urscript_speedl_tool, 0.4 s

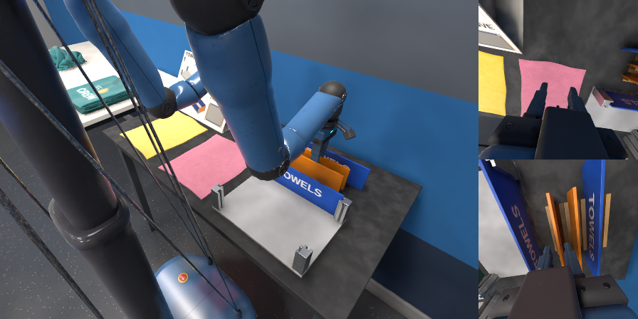R 260 561 696, 0 100 0, 69 0 73, 26. L -7 514 928, 0 100 0, 73 0 -69, 42. Base. Camera 1502, -1 64 77, 100 1 0

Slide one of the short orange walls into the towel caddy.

speedl(in_tool([0.000, 0.001, 0.152, 0.00, 0.00, 0.00]), a=5) # right
rq_move(185) # right
speedl(in_tool([0.000, 0.000, 0.000, 0.00, 0.00, 0.00]), a=5) # left
rq_move(141) # left
set_base([0.000, 0.000, 0.000])
